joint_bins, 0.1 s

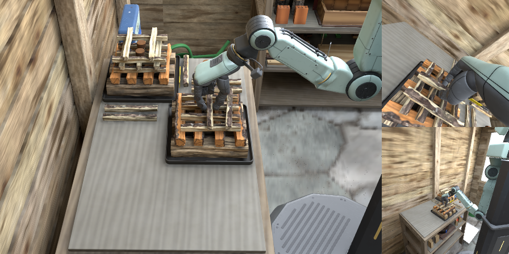R joints -40 -3 128 -4 -88 5, 416 291 134, 0 0 -100, 83 56 0, 5, tips 20 38 148, 22 71 150, 8 54 76, -14 52 68. Torso joints 712. Base. Camera -137 1154 1015, 42 -59 -69, -81 -59 1

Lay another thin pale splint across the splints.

128 128 128 128 128 128 16 128 127 128 128 128 128 128 128 128 128 128 128 128 128 128 128
